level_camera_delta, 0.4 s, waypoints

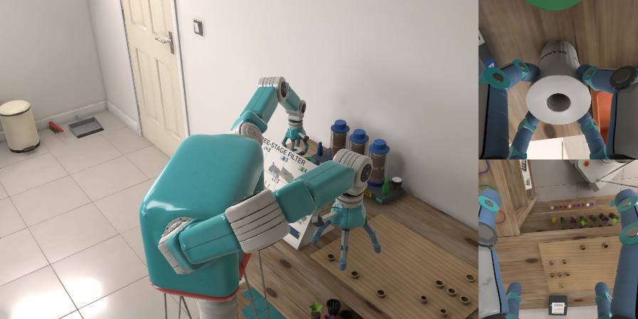R 213 822 954, 0 100 0, 25 0 97, 126, tips 0 -73 123, 72 0 123, 0 72 123, -72 0 123. L 190 1158 1962, 0 100 1, -36 1 -93, 50, tips 0 32 123, 32 0 123, 0 -32 122, -32 0 122. Base. Camera 1259, -2 52 86, 100 5 0

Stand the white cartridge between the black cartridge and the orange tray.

R500500500 L500502498500500500509t500505500i505500500m500495500r495500500 B500500500
